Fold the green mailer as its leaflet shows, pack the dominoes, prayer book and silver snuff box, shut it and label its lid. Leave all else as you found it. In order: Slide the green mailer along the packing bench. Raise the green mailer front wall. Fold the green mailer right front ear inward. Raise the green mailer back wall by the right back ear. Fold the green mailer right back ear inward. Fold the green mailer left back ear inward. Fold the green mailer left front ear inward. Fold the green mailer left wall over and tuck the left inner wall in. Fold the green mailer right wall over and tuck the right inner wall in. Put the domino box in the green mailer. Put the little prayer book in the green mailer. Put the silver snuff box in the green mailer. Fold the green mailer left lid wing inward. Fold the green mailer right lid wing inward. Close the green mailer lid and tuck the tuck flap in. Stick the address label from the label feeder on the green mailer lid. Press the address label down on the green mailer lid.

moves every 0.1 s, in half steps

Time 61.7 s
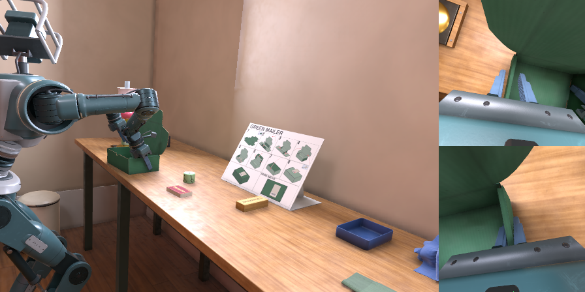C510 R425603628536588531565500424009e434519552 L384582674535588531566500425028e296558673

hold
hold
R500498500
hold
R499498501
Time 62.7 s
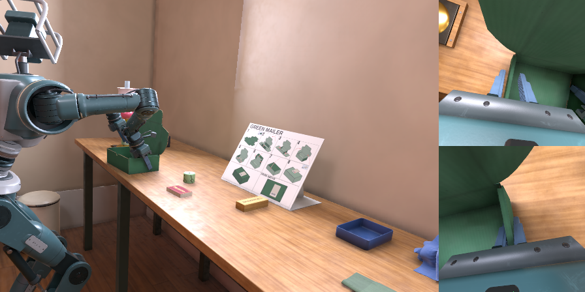C510 R425603629536588531565500424009e434519552 L384582674535588531566500425028e296558673

R503518497
R501524496
R503528494
R504532493
R506536492
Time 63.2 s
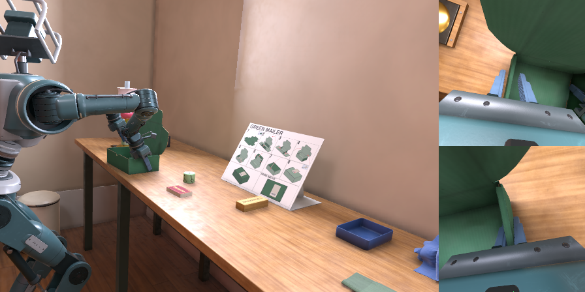C510 R425604628535589530565500424009e434520553 L384582674535588531567500425028e296558673

R509538492
R509538492501498499508
hold
hold
R509534494500500494500 L504500501
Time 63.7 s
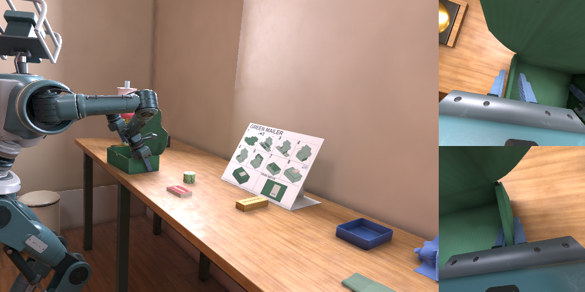C510 R425605628533589531565501424010e435521552 L384582674535588531567500425028e296558673

hold
hold
hold
R506516497501500496490 L497488500497500506512
R500502500 L486474500493500510500
R501500501 L448470495487498513500
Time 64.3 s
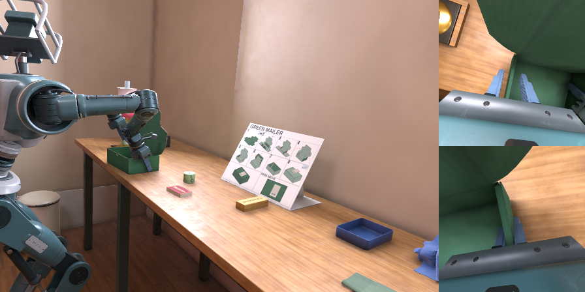C510 R425605628534589530565500424009e434521552 L383579673532590529566500425038e297556674

R501498501 L405478492484496518500e443476516
R509500492 L383486489483496520500e419460520
R519502479 L380492489481498521500e411450517
R529502464 L380494486480498522500e407452510
R536500454 L381494487481496521500e408462500
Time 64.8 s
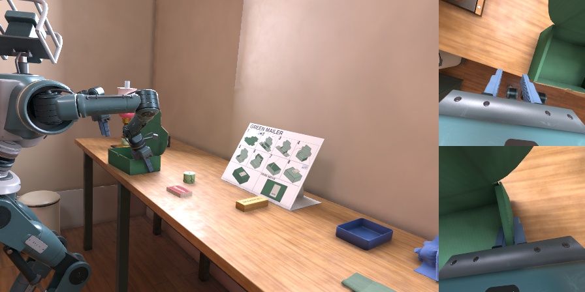C510 R428604624535589530565500424009e436520548 L355575670516597515568500427040e277546677

R540500450 L380494486481496521500
R540502450 L384494487481498521500
R539502451 L405494489483498517500
R539500451 L431496492487498513500
R540500450e511510434 L462498495
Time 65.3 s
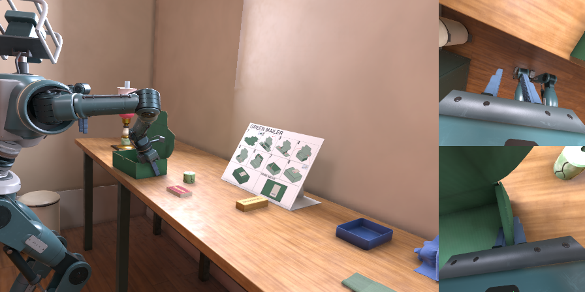C510 R438604611535589531565500424009e440519533 L329573667502600501570499429040e257540674

R540500450e508516434
R539502451
R539500454
R532500461e499510450
R523500472e499518462
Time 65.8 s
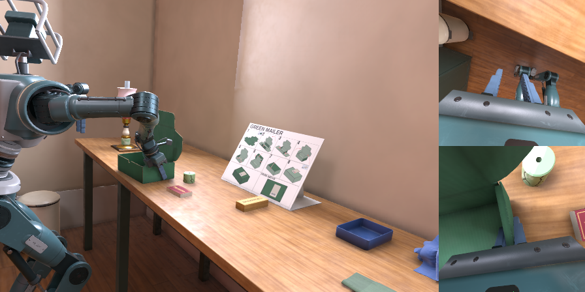C510 R447604599535589531565500424009e441521517 L327573667500600500570500429040e255540674

R511500486e500514475
hold
hold
hold
R500500500500500497540
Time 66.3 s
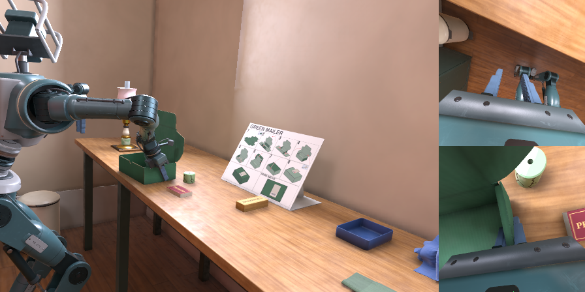C510 R449604597535589531566500424009e441523513 L327573667500600500570500429040e255539674

R500500500500500497540
R500502500500500500540
R500504500500500500538
hold
hold
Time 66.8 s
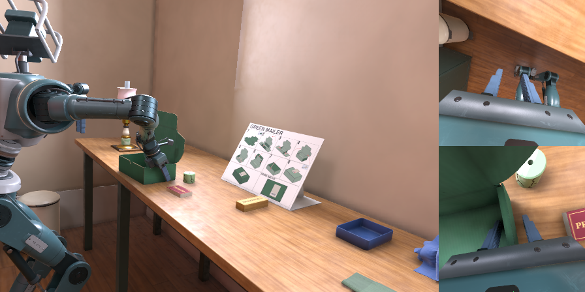C510 R449604597535588531566500425044e441523514 L327573667500600500570500429040e255539674

hold
hold
R500502500
R500492500
R500480500
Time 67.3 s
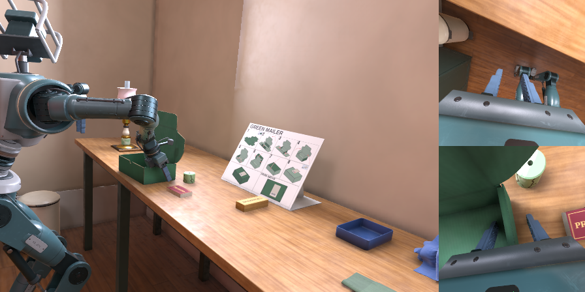C510 R449603597535588530566500425060e441523513 L327573667500600500570500429040e255539674

R501460501
R500444500
R501426499
R503414497
R511416492
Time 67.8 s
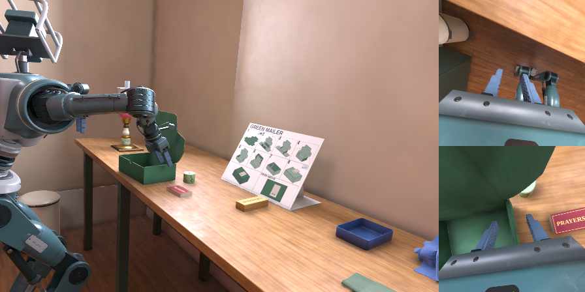C510 R449585596536588531566500425060e440517509 L327573667500600500570500429040e255539674

R523430483499502501500
R543458467497504503500
R560480456497506503500
R573498446497506503500
R579506440497506503500e486510455
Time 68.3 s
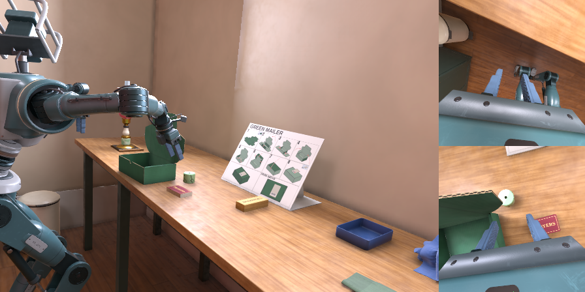C510 R461577587535589528563500422060e437516498 L327573667500600500570500429040e255539674

R581510437496506504500e488512462
R581510437496506504500e489514466
R581510437497506503500e490510473
R581510437497506503500
R581508437497506503500
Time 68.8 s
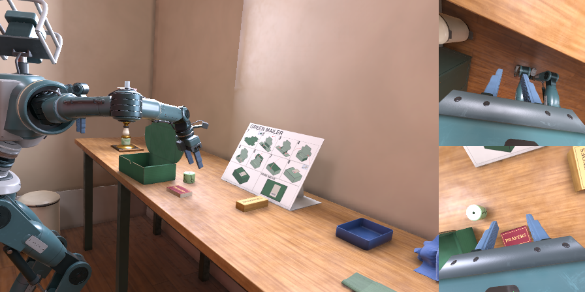C510 R485580569532592523559500419060e435519490 L327573667500600500570500429040e255540674

R579508440496506504500
R563508450497506503500
R544506465499504501500
R524502482
R509500494
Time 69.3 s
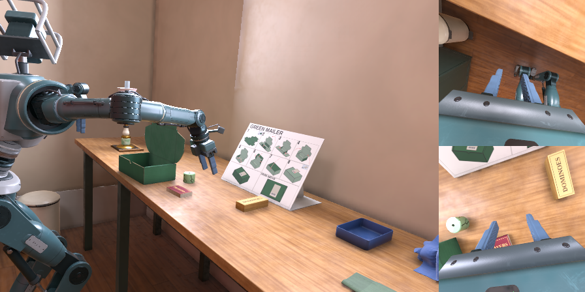C510 R497581559531593521556500417060e435520489 L327573667500600500570500429040e255540674

hold
hold
B500499500
B500495501
B501490502
B502484503
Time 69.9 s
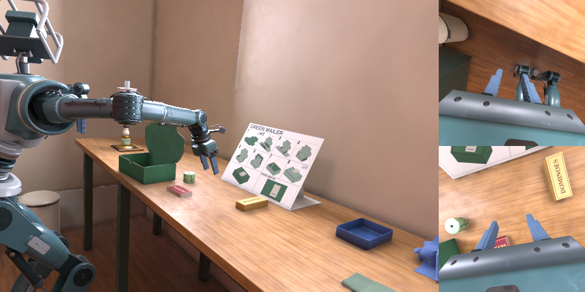C510 R499581558532593521556500417060e436520488 L329573665501600500570500429040e257540672

B503479504
B503475505
B503471506
B503468506
B504466507
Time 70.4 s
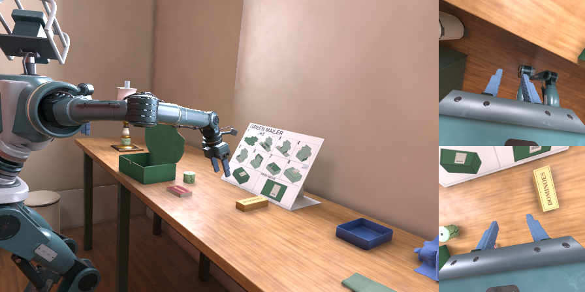C510 R509581553531593522557500418060e448520482 L337573657500600500571500430040e265540662

B504464507
B504463507
B504462507
B504463508
B504465507
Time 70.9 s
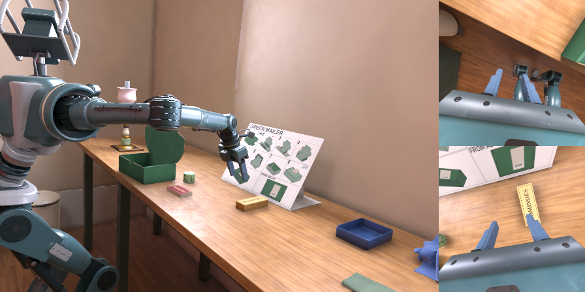C510 R526581546530593523560500420060e465520473 L351573644500600500574500432040e277540649

B503467507
B503470506
B503474505
B503479504
B502484503
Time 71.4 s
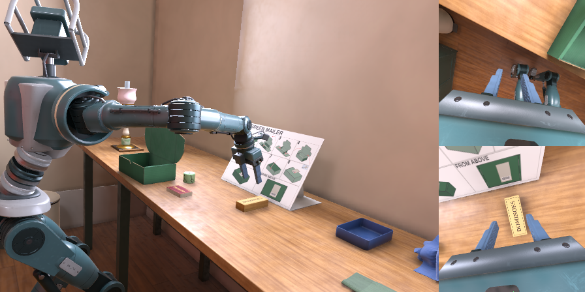C510 R537581541530593523561500421060e479520467 L360573636500600500575500434040e287540638

B501489502
B500494501
hold
hold
hold
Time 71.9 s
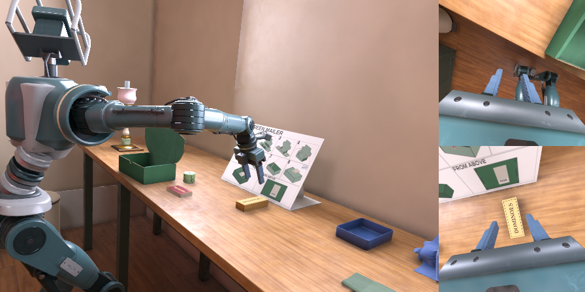C510 R539581540530593523562500421060e481520465 L361573635500600500575500434040e289540636

hold
hold
R501526504500498500514
R501552507
R501570504
R501566501
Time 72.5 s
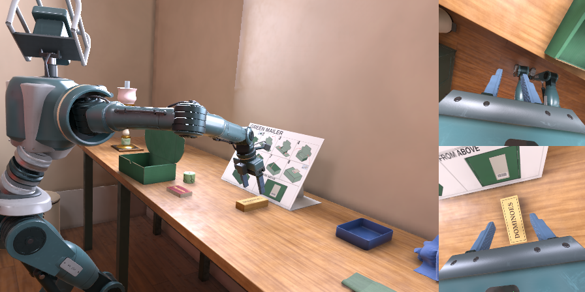C510 R539592541530593523562500422074e482522467 L361573635500600500575500434040e289540636

R500542500
R500516500
hold
hold
R500522500501498501500
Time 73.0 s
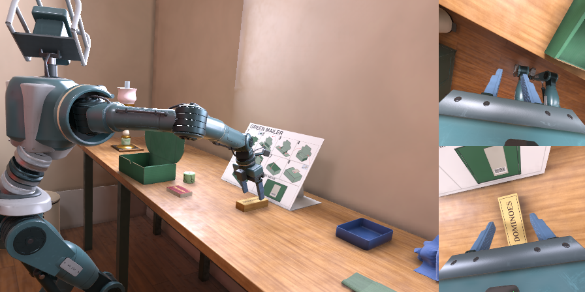C510 R539596541530593524562500422074e483524468 L361573635500600500575500434040e289540636

R499544499
R500556497499498501500
R499550499
R499532499
hold
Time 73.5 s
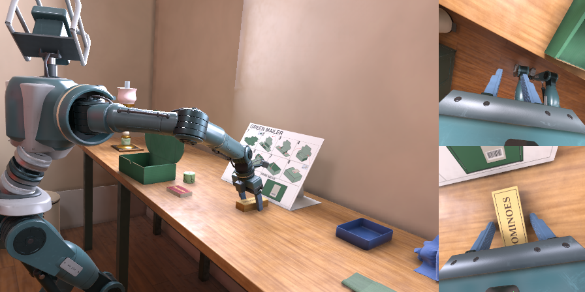C510 R539606541529593524563500423074e483527471 L361573635501600500575500434040e289540636

R500508497500500500500
hold
R500508497500500500467
hold
hold
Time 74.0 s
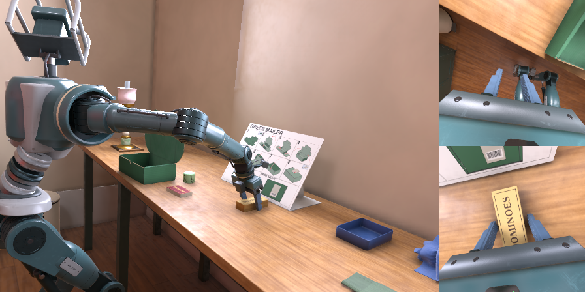C510 R539606540529592525563500423060e483527470 L361573635500600500575500434040e289540636

hold
hold
hold
R503506497499500501500
R503490497
R501468499
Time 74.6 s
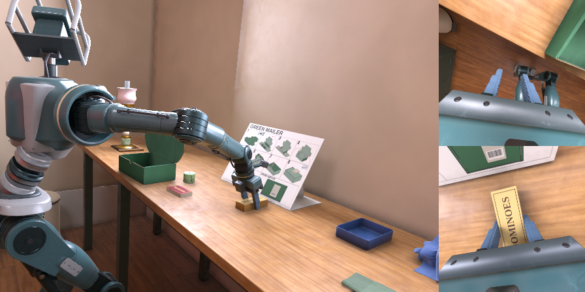C510 R539606540529593524564500423046e483527470 L361573635500600500575500434040e289540636

R497436503e495478486
R489418506e495470486
R470428515e493476484
R449450525
R427468537
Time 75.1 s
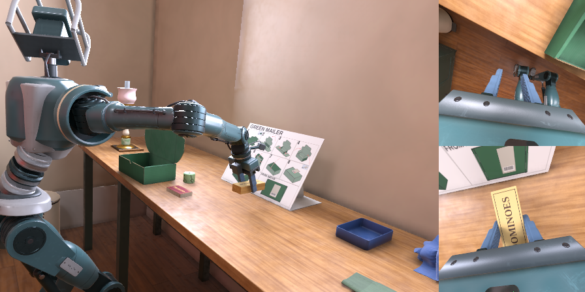C510 R533590543529593524563500423046e482522466 L361573635500600500575500434040e289540636

R412478544
R405484548500498500500
R403486547
R402486548
R402486548e508480537
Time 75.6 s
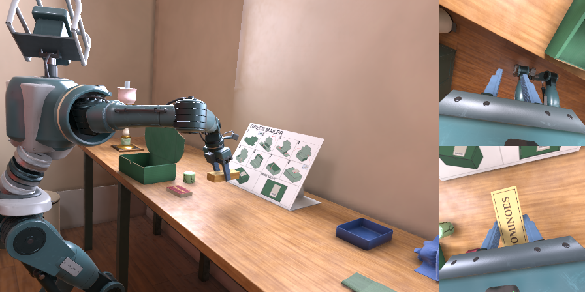C510 R508585556529593524564500423046e483519469 L361573635500600500575500434040e289540636

R403486547e508474545
R403486547
R403486547500498500500
R402486548
R403486547
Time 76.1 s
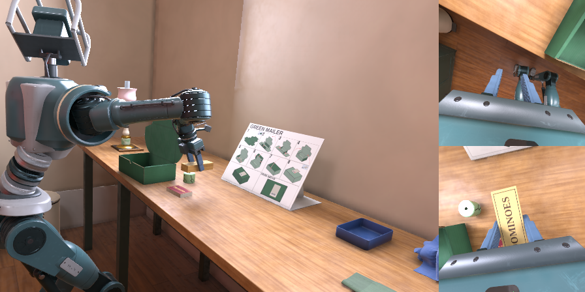C510 R485582567529593524565500424046e485514484 L361573635500600500575500434040e289540636

R402486548
R403486550e492474589
R403486552e486470592
R406484553
R406486553
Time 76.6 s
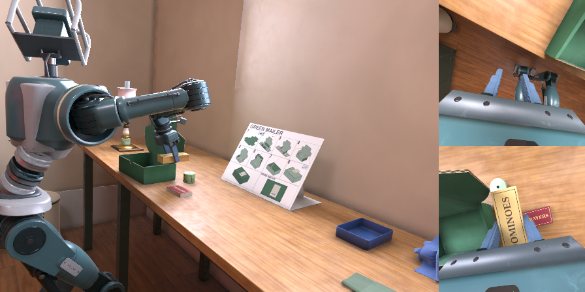C510 R457578581529593524565500424046e481507509 L361573635500600500575500434040e289540636

R407488557501498501500
R410492560
R416496565
R416500571
R418502574e437502590
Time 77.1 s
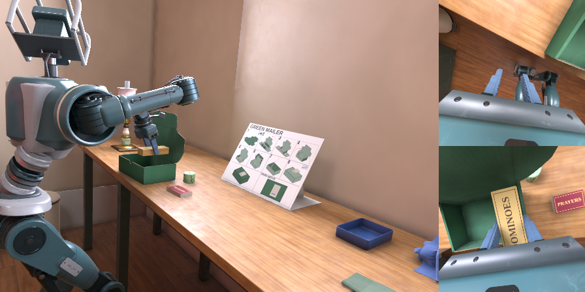C510 R433576598528593524565500424046e469506534 L361573635500600500575500434040e289540636

R418502574500498500500e427500585
R420502572
R421502571
R434500559
R453500543
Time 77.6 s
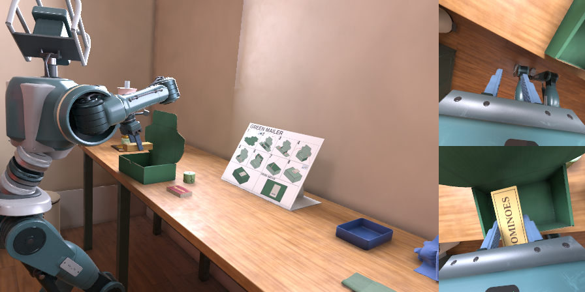C510 R413577616528593524566499425046e450508554 L361573635500600500575500434040e289540636

R477500522
hold
hold
hold
R513508513
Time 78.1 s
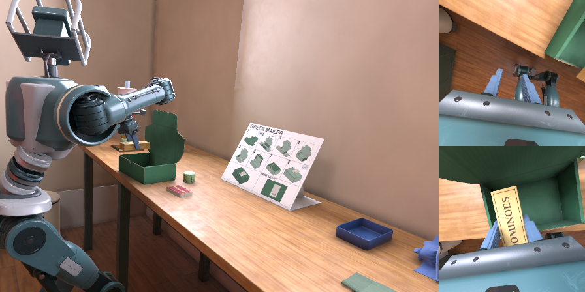C510 R410577619528593524566500425046e447509556 L361573635500600500575500434040e289540636

R524518527
R531538534
R529552533
R520566520
R508574509
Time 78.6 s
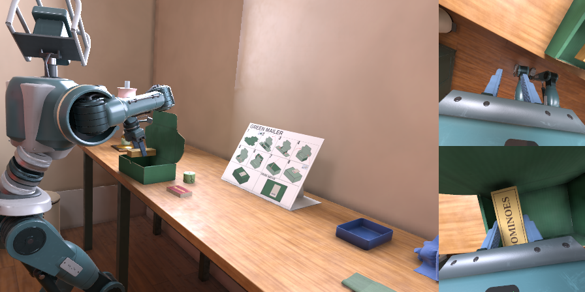C510 R416588627528593524566500425046e447517558 L361573635500600500575500434040e289540636

R501572501
R500560500
R500550500
R499540499
R500526500
